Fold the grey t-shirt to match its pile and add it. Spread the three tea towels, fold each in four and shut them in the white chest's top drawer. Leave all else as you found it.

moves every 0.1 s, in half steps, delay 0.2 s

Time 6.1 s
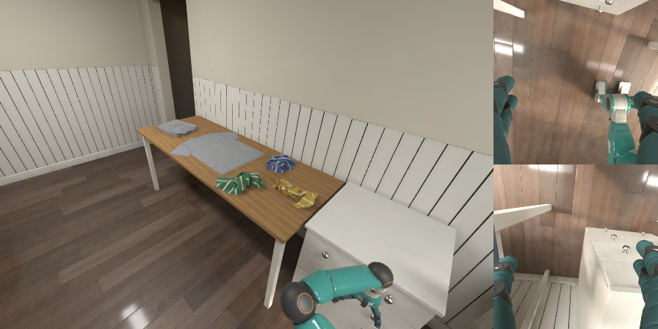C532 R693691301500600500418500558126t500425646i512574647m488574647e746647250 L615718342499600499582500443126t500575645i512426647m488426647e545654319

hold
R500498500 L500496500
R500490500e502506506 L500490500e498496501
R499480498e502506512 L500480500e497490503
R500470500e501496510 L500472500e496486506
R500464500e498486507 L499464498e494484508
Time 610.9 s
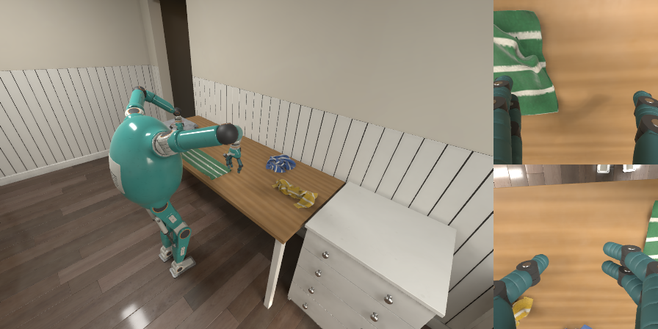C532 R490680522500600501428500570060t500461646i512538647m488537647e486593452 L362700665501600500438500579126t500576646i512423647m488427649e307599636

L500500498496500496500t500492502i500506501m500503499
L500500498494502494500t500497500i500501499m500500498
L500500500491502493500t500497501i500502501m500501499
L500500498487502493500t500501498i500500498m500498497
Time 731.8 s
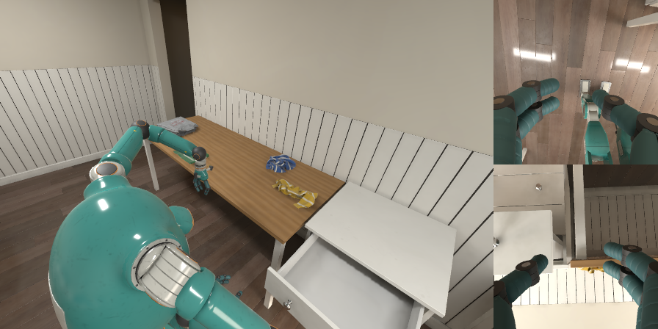C532 R498731368561546565428499569061t500460646i512538647m488539647e526677301 L448690474500600500576500435036t500527645i512474646m488474647e378606481

hold
R504500502
R514494508495500504500 L500500500500506500500
R531488514491500509500 L498498499500512500500
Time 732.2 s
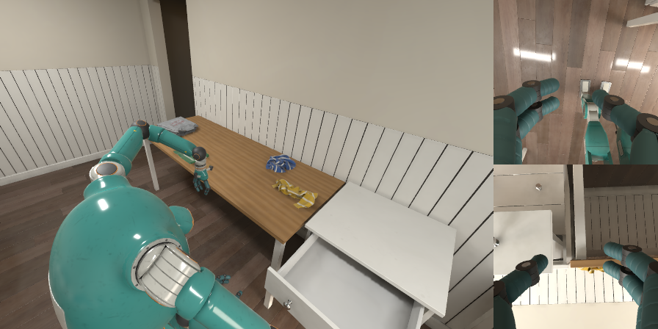C532 R498731368561546565428499569061t500460646i512538647m488539647e526677301 L448690475500600500576500435036t500527645i512474646m488474647e378606481

R547482523487502511500 L499496497500516500500
R553478529485502515500 L500496496500520500500
R554472534482500517500e548426517 L503498495500522500500
R552468535479500518500e547420523 L503498495502524501500
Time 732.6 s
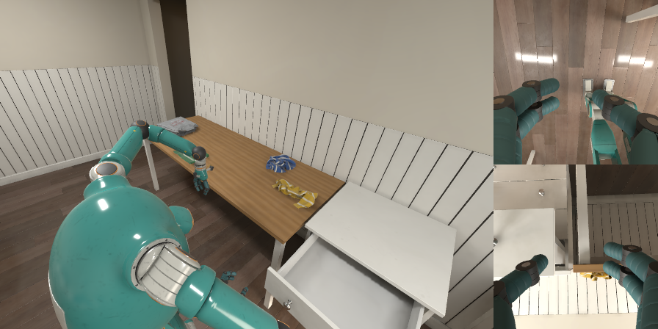C532 R507728373557556560428500570061t500460646i512539647m488539647e534667302 L448690474500600500568500426036t500527645i512474646m488474647e378605481

R547462539477502522500e542416527 L505496491502526501500
R541458543476502523500 L506494489500524500500
R535454544475500525500 L507494488500524500500
R532450542475500525500 L510494485500524500500
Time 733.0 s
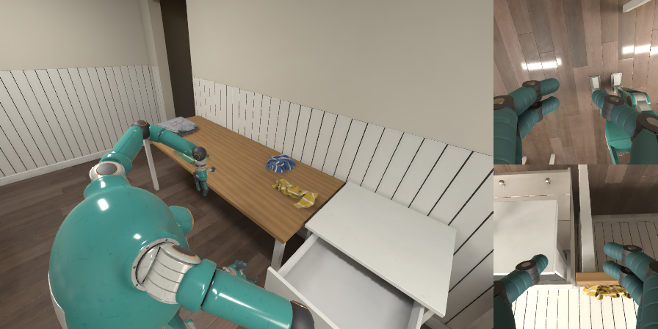C532 R516721380549571550428500570061t500460646i512539647m488539647e541654306 L449689473500600500555500416036t500527645i512474646m488474647e379605481

R528446540475502525500 L513492484500524500500
R523446537475502525500 L514492483500526500500
R516448534472500526500 L512494482500526500500
R507448529473496524500 L512494482500526500500
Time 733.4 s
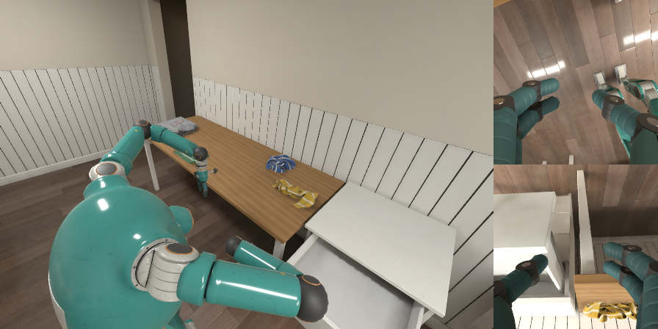C532 R522710389535586536428500570061t500460646i512539647m488539647e547635312 L451687470500600500539500408036t500527645i512474646m488474647e381605481

R500448525474490522500 L514496483500526500500
R494452524476484519500e501452532 L513496484500526500500
R489452524476480519500 L513496484500528500500
R487452525477480517500 L511496483500528500500
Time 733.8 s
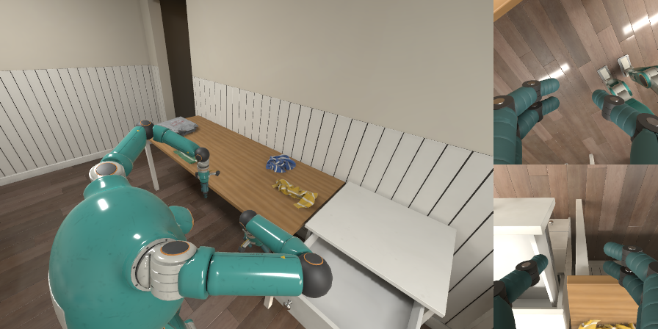C532 R523699395519596520424501565061t500460646i512539647m488539647e548622319 L454687466500600500520500402036t500527645i512474646m488474647e384605481

R485456524480482516500 L511498483500524500500
R484464521483484514500 L509498487500522500500e513494498
R486472517485488510500 L508498489500516500500
R489478512489492508500 L507498492500512500500
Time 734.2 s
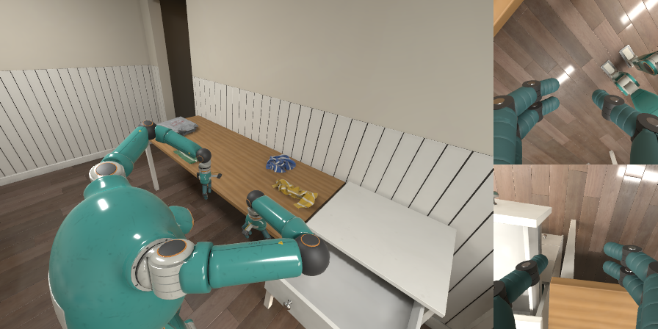C532 R520688400504600505415501552061t500460646i512539647m488539647e547614329 L457686462500600500498500400036t500527645i512474646m488474647e388605481

R494490506
R499498502499498502500
hold
hold
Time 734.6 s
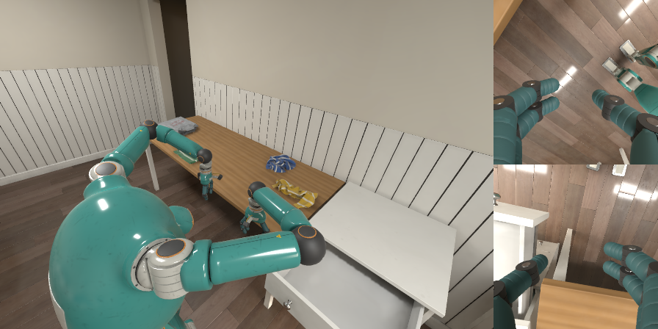C532 R518685402500600500413500549061t500460646i512539647m488539647e546613333 L457685461500600500493500400036t500527645i512474646m488474647e389605481

hold
hold
L500498500
hold
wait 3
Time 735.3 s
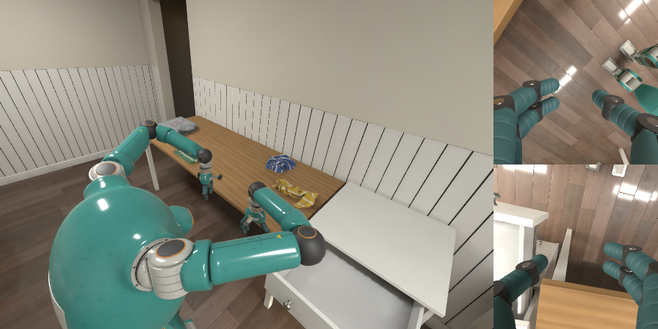C532 R518686402500600500413500549061t500460646i512539647m488539647e546614333 L457685461500600500493500400036t500527645i512474646m488474647e389604481

B501501500
B501503500
B502505500
L499500502 B502507500
B503509500
B503511500
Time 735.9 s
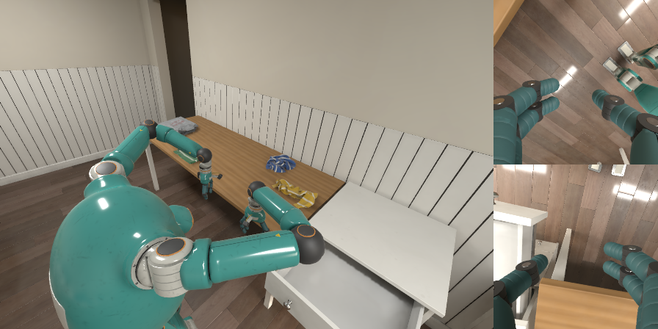C532 R518686403500600500413500549061t500460646i512539647m488539647e546614334 L457685462500600500493500400036t500527645i512474646m488474647e388604482

B504512500
B504513500
B505515500
B505517500
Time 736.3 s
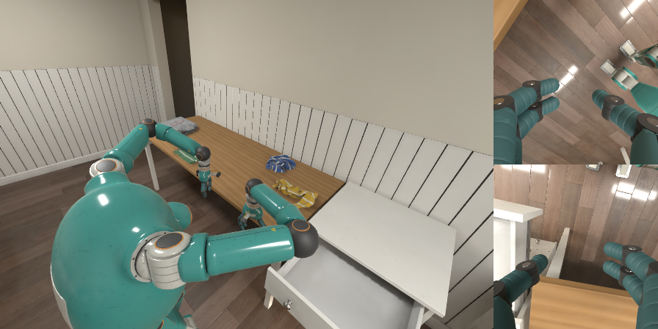C532 R515686408500600500413500549061t500460646i512539647m488539647e543614339 L454685468500600500493500400036t500527645i512474646m488474647e385604487

B506518500
B507520499
B507521499
B507523500
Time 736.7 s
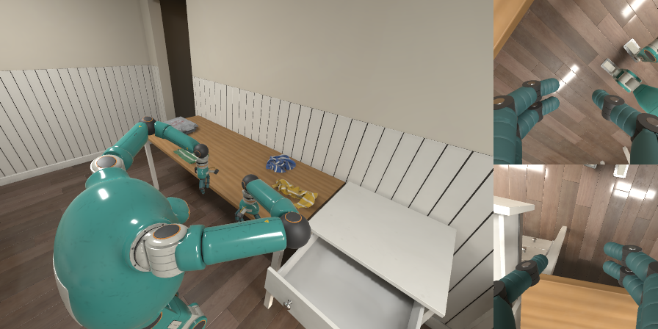C532 R511686414500600500413500549061t500460646i512539647m488539647e540614344 L451685474500600500493500400036t500527645i512474646m488474647e382604492

B508525500
B508526500
B509527500
B509528500
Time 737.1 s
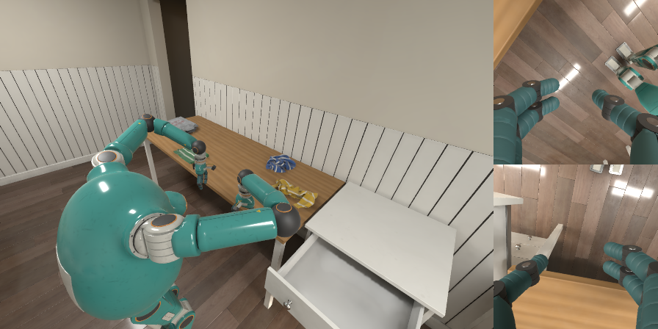C532 R506686425500600500413500549061t500460646i512539647m488539647e534614356 L445685485500600500493500400036t500527645i512474646m488474647e376604504

B509529500
B510530500
B510532499
B511533499
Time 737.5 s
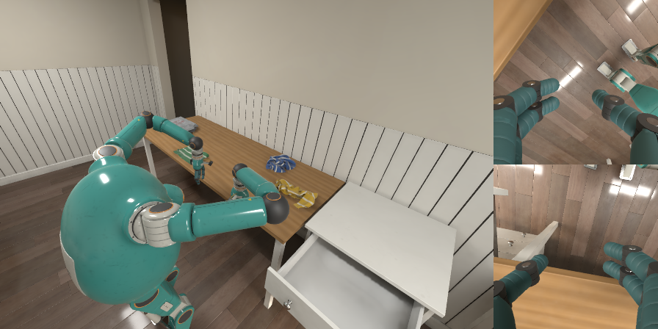C532 R499686437500600500413500549061t500460646i512539647m488539647e527614368 L439685496500600500493500400036t500527645i512474646m488474647e370604516

B511534500
B511535500
B511536500
B512536500
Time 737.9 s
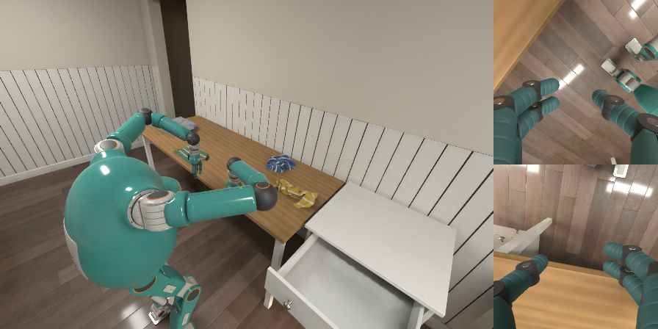C532 R493686449500600500413500549061t500460646i512539647m488539647e522614378 L432685508500600500493500400036t500527645i512474646m488474647e365604526

B512537500
B512538499
B513539499
B513539500
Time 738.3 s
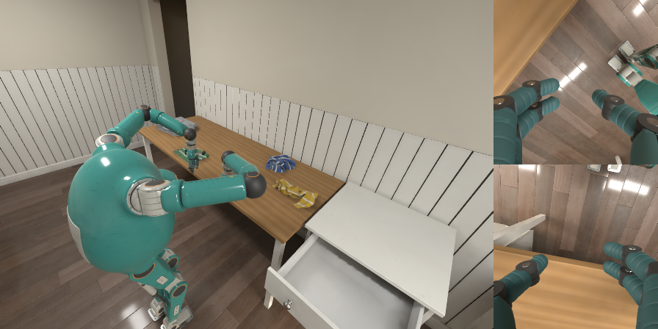C532 R484686465500600500413500549061t500460646i512539647m488539647e512614396 L424685525500600500493500400036t500527645i512474646m488474647e355604545

B513539500
B513540499
B513541499
B513541500
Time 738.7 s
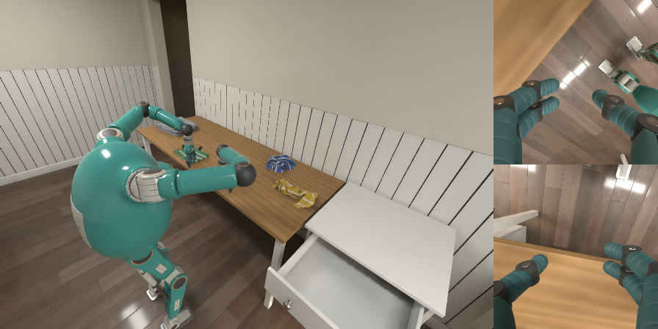C532 R476686481500600500413500549061t500460646i512539647m488539647e503614412 L415685541500600500493500400036t500527645i512474646m488474647e347604561

B513541500
B513541500
B513541500
B513541500
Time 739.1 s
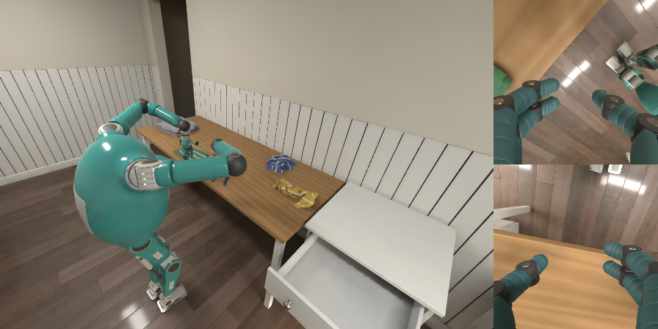C532 R467686498500600500413500549061t500460646i512539647m488539647e494614428 L406685557500600500493500400036t500527645i512474646m488474647e338604577

B513541499
B513541499
B513541500
B513540500
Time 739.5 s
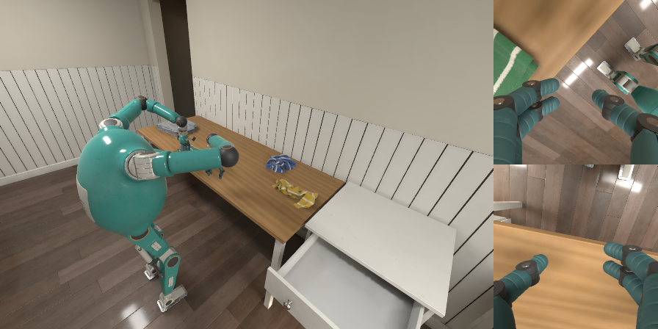C532 R459686512500600500413500549061t500460646i512539647m488539647e488614441 L399685572500600500492500400036t500527645i512474646m488474647e331604590

B513540500
B513539499
B513539499
B512538500
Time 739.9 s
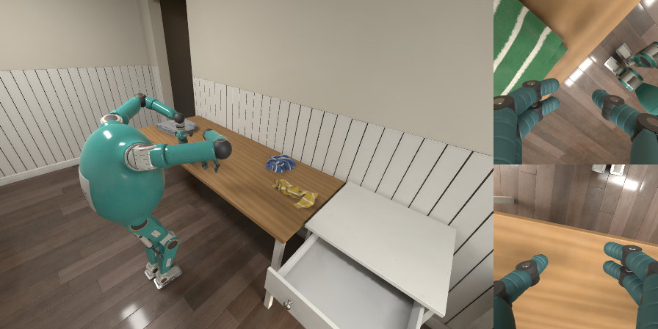C532 R449686530500600500413500550061t500460646i512539647m488539647e477614461 L389685590500600500492500400036t500527645i512474646m488474647e320604610

B512538500
B512537500
B512536499
B511535500
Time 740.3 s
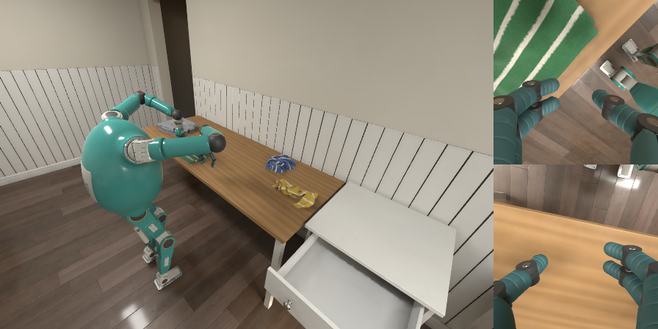C532 R442686543500600500413500550061t500460646i512539647m488539647e471614472 L382685603500600500492500400036t500527645i512474646m488474647e314604622

B511534500
B511533500
B510532499
B510531499
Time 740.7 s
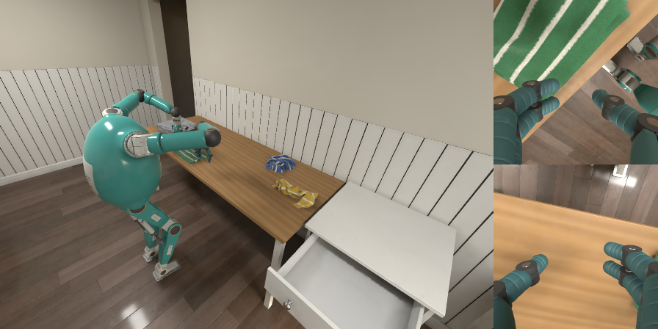C532 R434686559500600500413500550061t500460646i512539647m488539647e461614490 L374685619500600500492500400036t500527645i512474646m488474647e305604639

B510530500
B509529500
B509528500
B508526500
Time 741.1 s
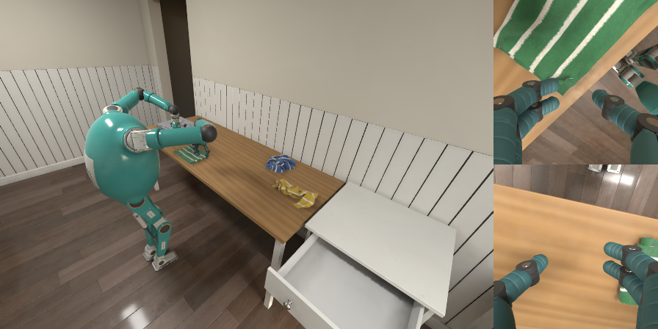C532 R428686571500600500413500550061t500460646i512539647m488539647e455614502 L367685631500600500492500400036t500527645i512474646m488474647e299604652

B508524500
B508523500
B507522500
B506520500
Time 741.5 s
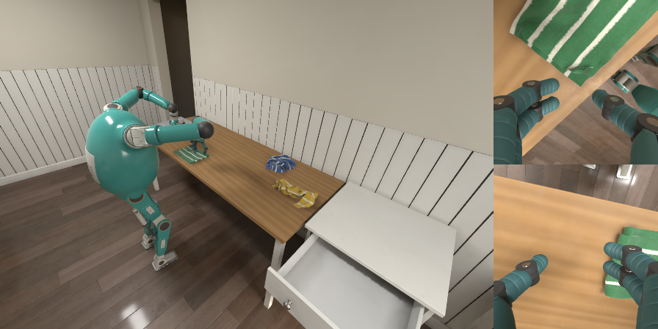C532 R423686580500600500413500550061t500460646i512539647m488539647e451614510 L363685640500600500492500400036t500527645i512474646m488474647e295604659

B506519499
B506517499
B505516500
B504514500
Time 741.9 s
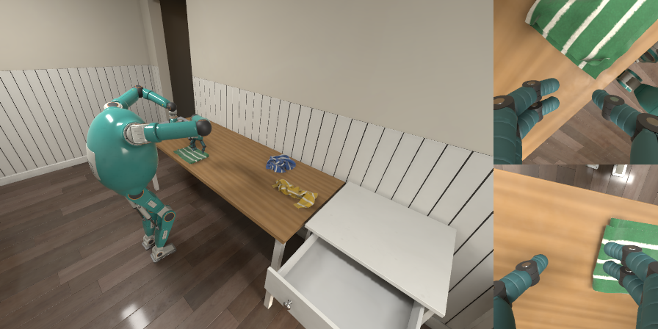C532 R418685589500600500413500550061t500460646i512539647m488539647e445614519 L358685649500600500492500400036t500527645i512474646m488474647e290604670

B504512500
B504511500
B503509500
B502507500
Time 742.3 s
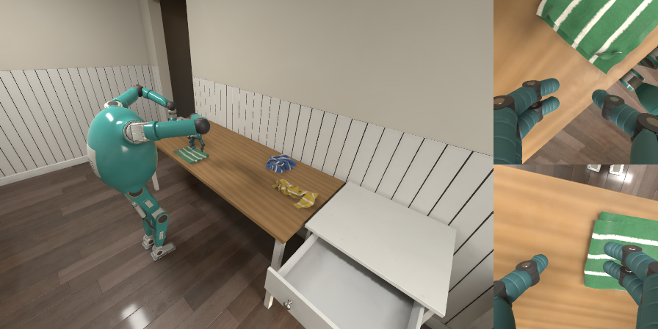C532 R415685594500600500413500550061t500460646i512539647m488539647e443614525 L355685654500600500492500400036t500527645i512474646m488474647e287604675

B502506500
B501504500
hold
hold
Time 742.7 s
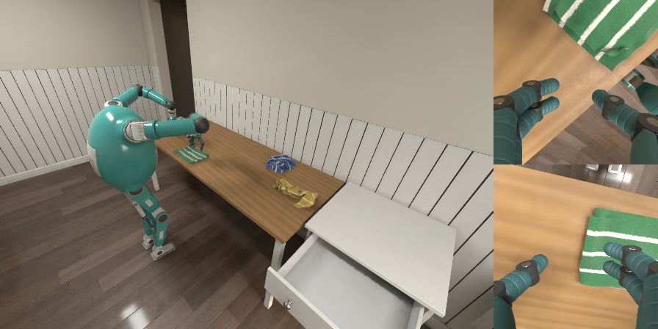C532 R414686596500600500413500550061t500460646i512539647m488539647e442614527 L354685656500600500492500400036t500527645i512474646m488474647e286604677

hold
E506506
E527525
E553547
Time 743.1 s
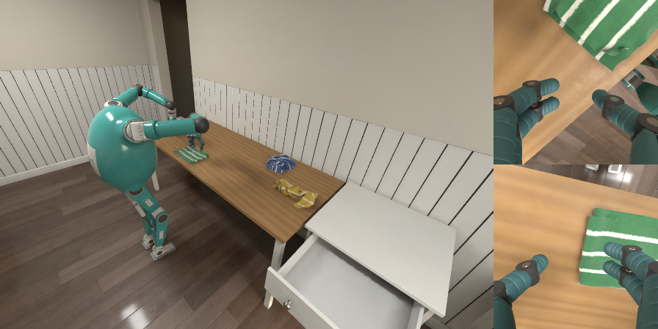C532 R414686596500600500413500550061t500460646i512539647m488539647e441614527 L354685656500600500492500400036t500527645i512474646m488474647e286604677

E569561
E562556
E540536
hold
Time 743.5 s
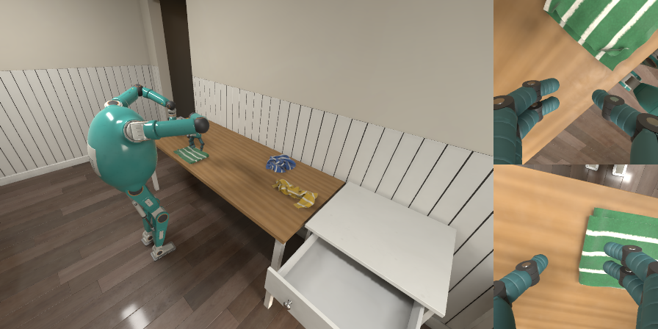C532 R414686596500600500413500550061t500460646i512539647m488539647e441614527 L354685657500600500492500400036t500527645i512474646m488474647e286604677

hold
hold
hold
hold
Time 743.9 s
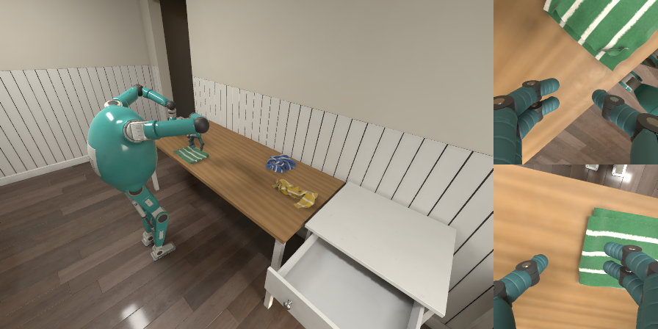C532 R414686596500600500413500550061t500460646i512539647m488539647e441614527 L354685657500600500492500400036t500527645i512474646m488474647e286604677

hold
R500498500500508500500 L499500499500504500500t500501500m500499500
R499498499501516499500 L500500497501508499500t500502500i500498500m500498500
R499500499501524499500 L500500494501514499500
R497504500501530501500 L501502493501516499500t500502500i500497500m500498500
R496506499501534501500 L502506490501518499500t500502500
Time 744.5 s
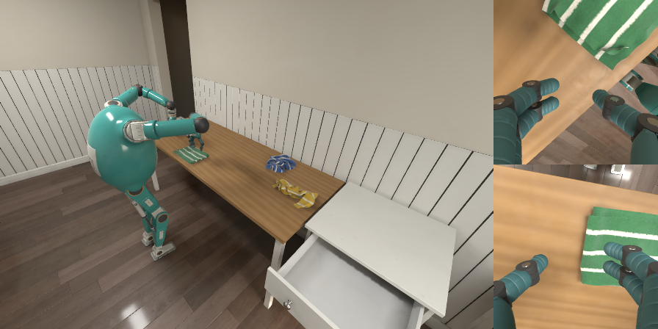C532 R414685596501600501418500557061t500460646i512539647m488539647e441613527 L354685656500600501488501401038t500528645i512473647m488473647e286604677

R494506500503536500500t500501500i500499500m500499500 L502508490500520500500t500503500i500497500m500497500
R494508500503536500500 L502508490500520500500t500502500i500498500m500498500
R494510500503536500500 L503510489501520499500t500503500i500498500m500497500
R493512499501536499500 L503512486501520499500t500502500
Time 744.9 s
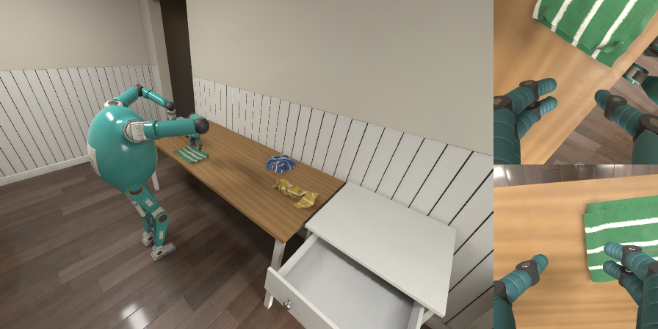C532 R413686596500600502435499576061t500460646i512538647m488538647e442614526 L354686654501600501474501404043t500531645i512470647m488471647e286605677

R492512500501538499500t500501500m500499500 L503512486501520499500t500503500i500497500m500497500
R490514501503538500500 L504514487501520499500t500502500i500498500
R490514501501536501500e500502506 L506516486501520499500t500502500i500497500m500497500
R490514501501536501500 L504516484501518499500t500502500
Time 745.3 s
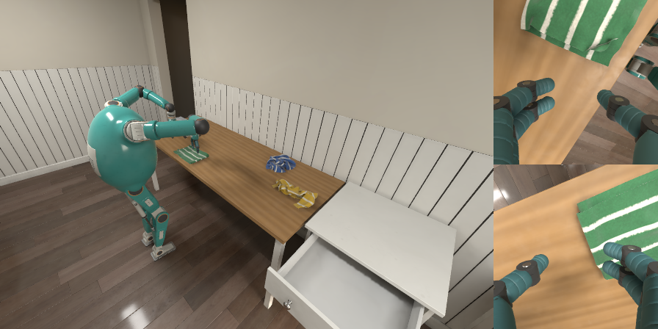C532 R412689596502600503459498591060t500461646i512538647m488538647e442616527 L355689651502600502459503409048t500533645i512468647m488468647e288607677

R490514501503536500500t500501500 L504516484501518499500t500503500i500497500m500497500
R490516501501536499500i500499500 L504516484501520499500
R490518501501538499500 L504516484501520499500t500502500i500498500m500498500
R490518501503538500500 L506516483501520499500i500498500
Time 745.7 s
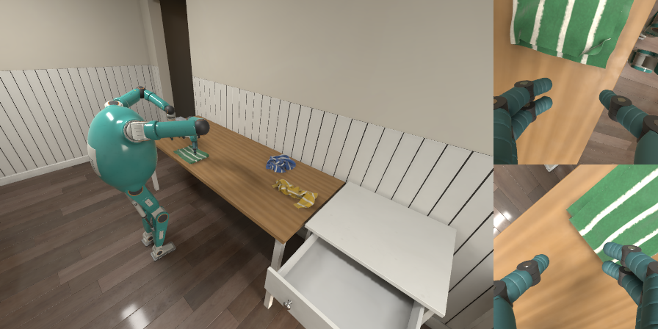C532 R409692596502600504485496599059t500462646i512538647m488537647e441618529 L356692648503600503447504415053t500536645i512466647m488465647e291609677

R487518501503536500500 L506518483501522499500
R486520503503536500500 L507520482501524499500e517506497
R484524501504538501500 L507524482504526499500
R483526503504538501500 L509526480504526499500
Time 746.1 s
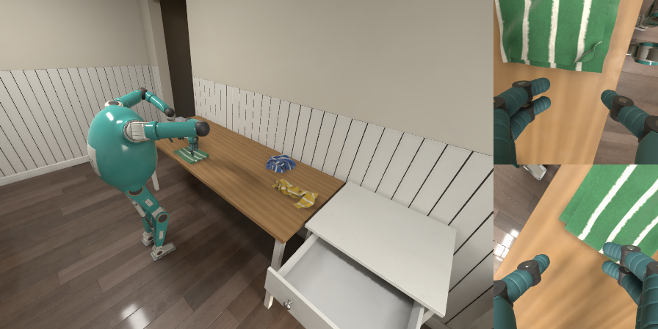C532 R407696597503600505512495599058t500462646i512537647m488537647e441621530 L357696644505600503434505425056t500537645i512464646m488464647e294611677

R482528504504536501500 L510528479501526499500
R483526505503532500500 L509528480501524499500
R483524505503528500500 L506524483503520500500
R487520504503522500500 L506518486503516500500
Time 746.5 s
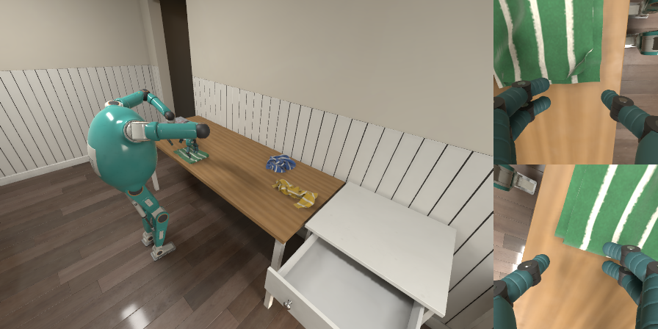C532 R403702598504600507539492592058t500462646i512537647m488537647e441626533 L359702640506600504421507440056t500537645i512464646m488464647e299615676

R491514503503516500500 L506514489501512499500
R496508501 L503508494
R499502501500502500500
R500500500
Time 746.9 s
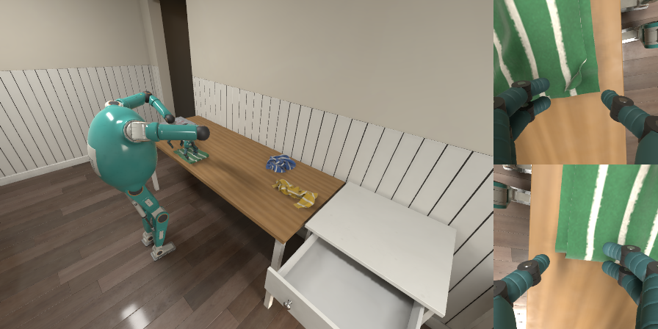C532 R401706598505600508553491585058t500462646i512537647m488537647e440629534 L361706637507600505414509449056t500537645i512464646m488464647e301617675

hold
L500502500
R500504500e499496501 L500506500
R500510500e499498501 L499510499
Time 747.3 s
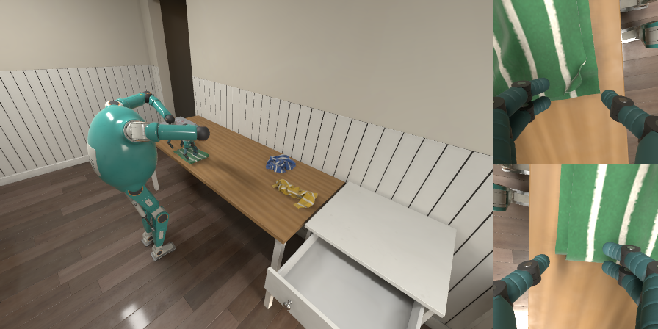C532 R401706598505600507553491585058t500462646i512537647m488537647e440629534 L361706637508600505414509449056t500537645i512464646m488464647e301617675

R503516500 L499516499
R501522499 L497522500
R501522499 L497522500
R500522500 L499522499
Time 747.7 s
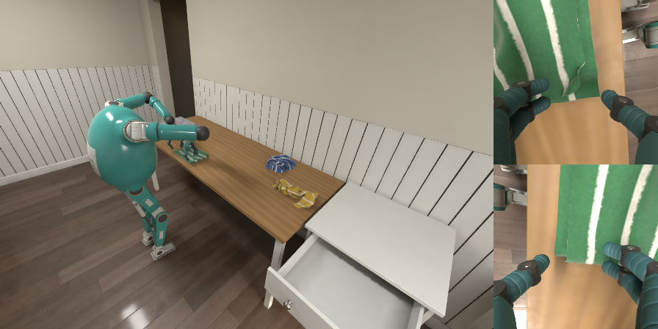C532 R401708598505600507553491585058t500462646i512537647m488537647e440629535 L360709637507600504414509449056t500537645i512464646m488464647e301618675

R500524500 L500524500
R500522500 L500522500
R500516500500502500500 L500516500
R500512500 L500510500
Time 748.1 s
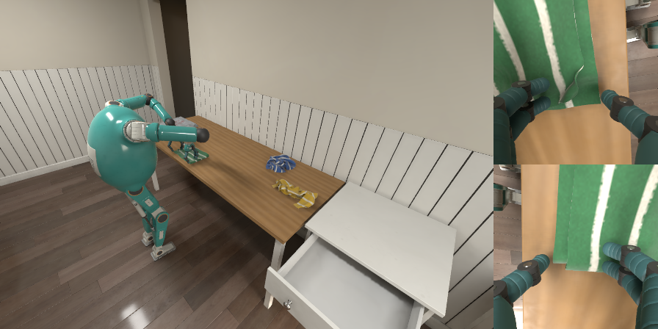C532 R401713598505600507553491585058t500462646i512537647m488537647e439632535 L360714637507600504414509449056t500537645i512464646m488464647e302621675

L500506500
hold
hold
hold
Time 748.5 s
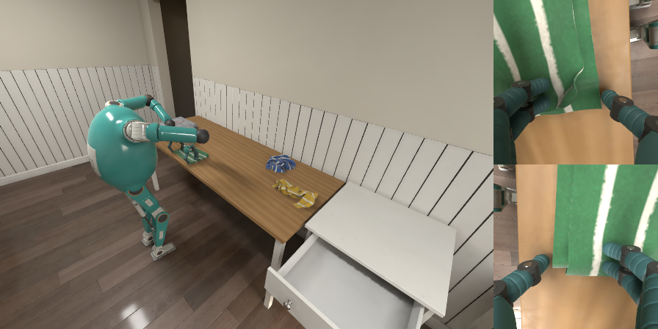C532 R401715598505600507553491584058t500462646i512537647m488537647e439634535 L360716637508600504414509449056t500537645i512464646m488464647e302623675

R500502500
L500504500
R500504500 L500506500
R500506500 L500506500
R500506500 L501506501
R501506501 L501506501
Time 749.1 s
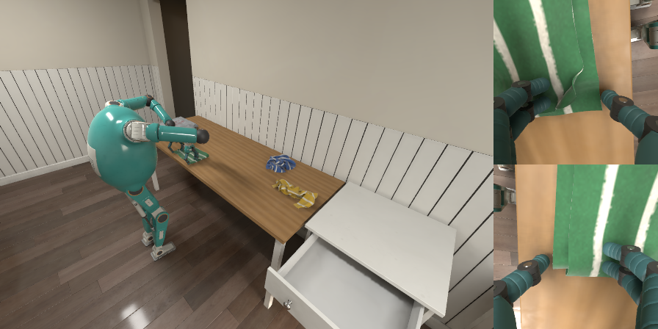C532 R401716598505600507553491584058t500462646i512537647m488537647e439635535 L360716637508600504414509449056t500537645i512464646m488464647e303624675

L500506500
L500508500
hold
hold
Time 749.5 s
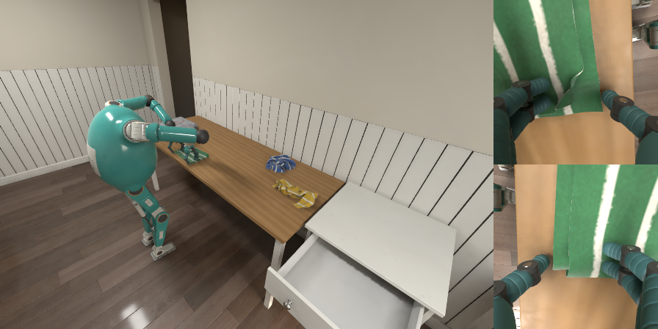C532 R401716598505600507553492584058t500462645i512537647m488537647e439635535 L360717637507600504414508449056t500537645i512464646m488464647e303624675

Rt500502500i500499500m500498500 Lt500498500i500502500m500502500
Rt500507499i500495499m500495499 L500504500t500491499i500507499m500507499
R501504501t500513498i500490499m500490499 Lt500485497i500511498m500511498
R501502501t500517497i500488498m500488498 Lt500484497i500512498m500512498
Rt500514498i500489499m500489499 Lt500487498i500510499m500511499
